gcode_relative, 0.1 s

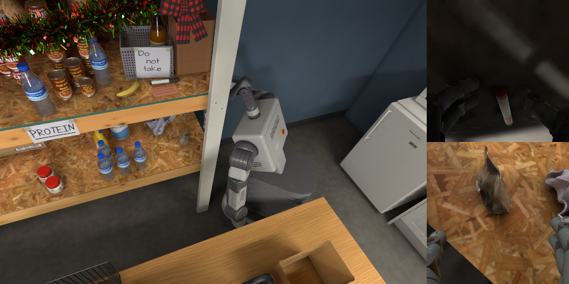R 572 -15 774, 24 51 -82, 96 -3 26, 126, tips 0 -75 146, 12 74 147, -12 74 147. L -103 358 26, -49 8 -87, -12 -99 -2, 46, tips 0 32 145, 12 -31 146, -12 -31 146. Camera 104 1048 1937, 19 -62 -76, -91 -39 10

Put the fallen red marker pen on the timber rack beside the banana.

T2 G91 G1 X-2.6 Y-0.7 Z-0.5 A0.0 B0.0 C0.0 S45.9
